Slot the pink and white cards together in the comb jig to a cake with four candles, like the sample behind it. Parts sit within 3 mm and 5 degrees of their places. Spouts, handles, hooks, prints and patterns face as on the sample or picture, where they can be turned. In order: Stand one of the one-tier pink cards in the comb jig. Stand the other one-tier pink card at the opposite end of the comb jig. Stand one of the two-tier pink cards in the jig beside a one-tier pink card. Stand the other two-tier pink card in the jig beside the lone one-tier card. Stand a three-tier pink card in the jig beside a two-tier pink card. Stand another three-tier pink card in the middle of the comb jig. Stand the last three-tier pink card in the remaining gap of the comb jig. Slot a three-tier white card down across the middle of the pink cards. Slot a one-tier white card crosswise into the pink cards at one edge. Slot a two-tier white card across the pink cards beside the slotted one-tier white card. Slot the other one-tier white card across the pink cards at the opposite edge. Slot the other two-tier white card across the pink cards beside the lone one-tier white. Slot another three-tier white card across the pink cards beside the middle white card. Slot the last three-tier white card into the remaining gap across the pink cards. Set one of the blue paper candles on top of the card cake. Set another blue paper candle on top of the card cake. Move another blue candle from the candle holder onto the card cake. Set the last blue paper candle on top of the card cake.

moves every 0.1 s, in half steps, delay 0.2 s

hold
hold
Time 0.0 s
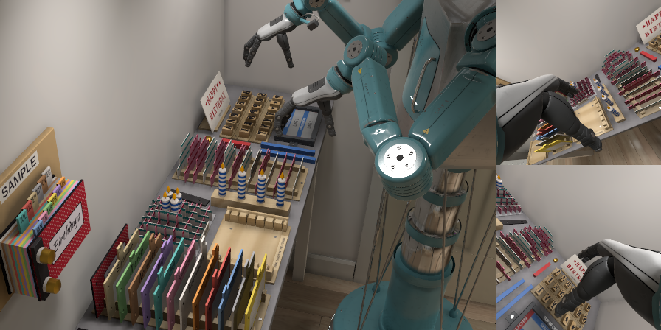C534 R524685651500600500400500505096t515488623i524605624m506606625e602680669 L542680557500600500600500495096t515512623i521394624m504394625e579656487

Ri501500500
Ri502500500m501500500
Rm502500500
Rm502500500
hold
Ri501500500
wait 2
B501503500
B502511501
B504522502
B506533504
B508542505
B509550505
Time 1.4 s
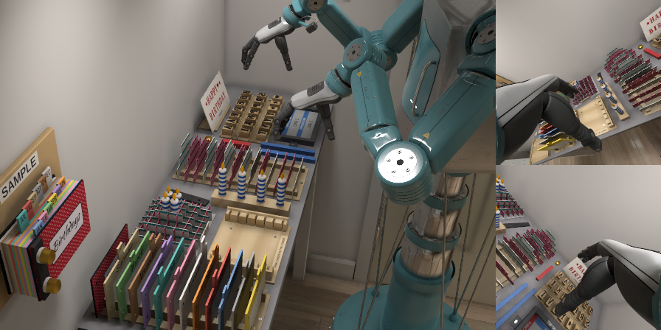C534 R522685644500600500400500505096t515488623i524605624m506606625e601680664 L540680550500600500600500495096t515512623i521394624m504394625e578656482

B510556506
B511561506
B511563507
B511564507
B511562507
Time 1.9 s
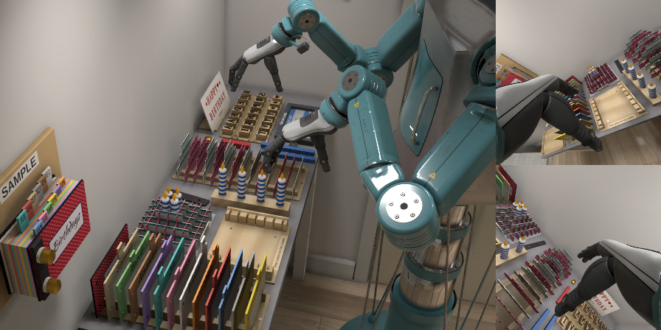C534 R514685611500600500400500503096t515488623i524605624m506606625e593680635 L534680518500600500600500497096t515512623i521394624m504394625e574656453

B511559506
B510554505
B509548505
B507540505
B505531503
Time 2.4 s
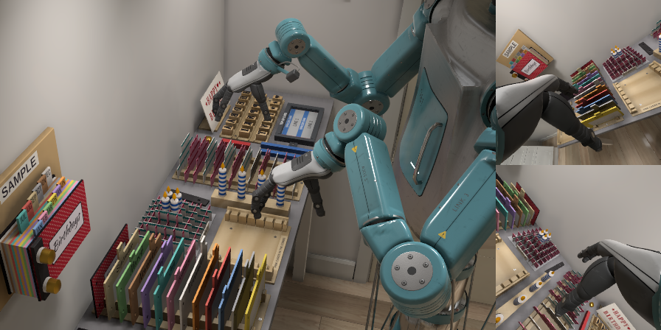C534 R505685575500600500400500500096t515488623i524605624m506606625e584680600 L528680482500600500600500500096t515512623i521394624m504394625e569656418

B504520502
B502509501
hold
hold
hold
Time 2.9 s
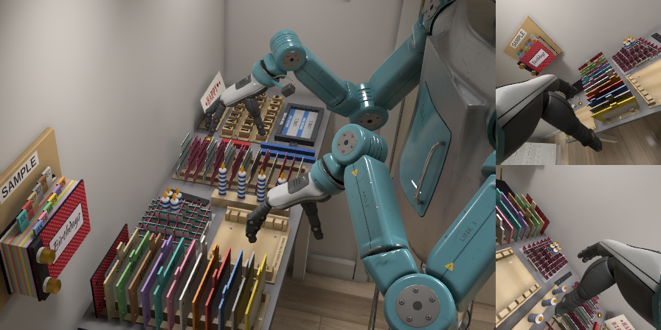C534 R503685562500600500400500499096t515488623i524605624m506606625e580680585 L526680469500600500600500501096t515512623i521394624m504394625e568656402

hold
hold
hold
R506500509500502500500t500501500i500497501m500499500 L497500493
R510502517500504503500t500506501i500490501m500493500 L496500482
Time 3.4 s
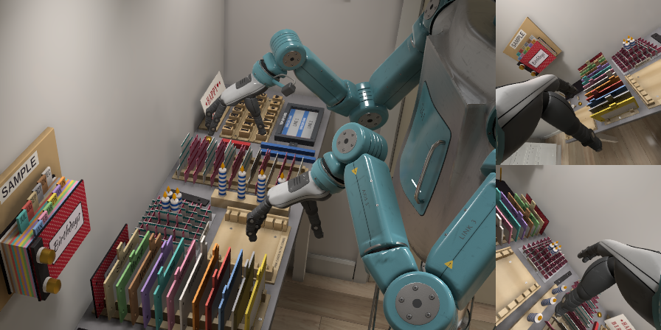C534 R503685563500600500400500499096t515488623i524605624m506606625e580680585 L526680470500600500600500501096t515512623i521394624m504394625e568656403

R518504530501508506500t500511501i500486501m500488500 L494500467
R525504545501512506500t500515501i500488500m500488500 L495500455
R536506560500516507500t500513500i500490500m500488500 L493500444
R541508571501518508500t500512500i500489500m500488500 L494500437
R541510573503518510500t500513500i500489500m500488500 L499500440
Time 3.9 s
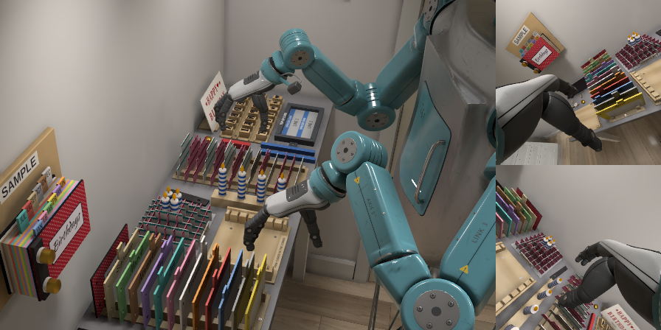C534 R507685570496600501400496506075t515502625i524590626m506594625e586682588 L525680462500600500600500500096t515512623i521394624m504394625e572654397

R541508571501518508500t500512500i500489500m500488500 L502500450
R536508563501516508500t500510500i500488500m500488500 L501500464
R529506553501514506500t500509500i500487500m500488500 L500500476
R520506537502510504500t500509500i500487500m500488500
R512504521500506503500t500510500m500488500
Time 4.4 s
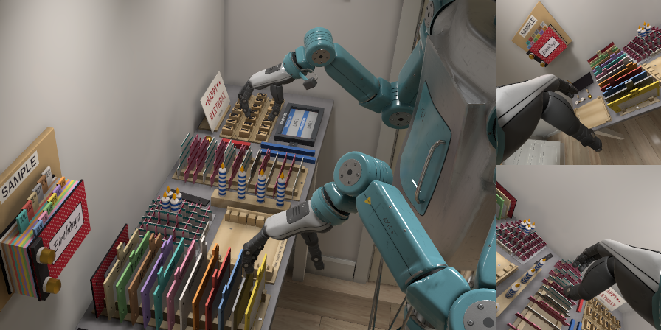C534 R517688588488599503403488522039t515519624i524572626m506574625e603684595 L525680449500600500600500500096t515512623i521394624m504394625e582647385

R505502511t500511500i500493500m500492500
Rt500509500m500494500
R500500500t500504500
Rt500502499i500498499m500498499
Rt500502500i500499500m500499500
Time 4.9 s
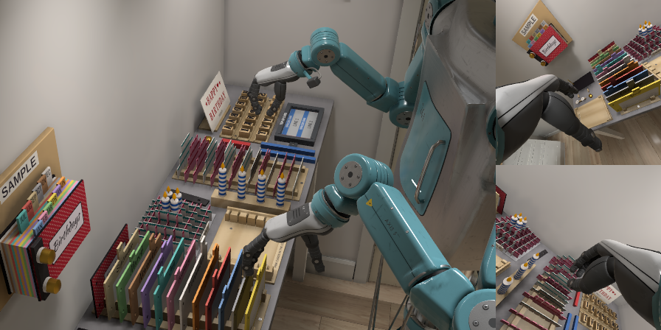C534 R519688593487599503404487525011t515533625i524559626m506560626e608684596 L525680448500600500600500501096t515512623i521394624m504394625e583646384

R505500503
R510500507
R522502513
R535506520
R543522526
R547542531502498501500
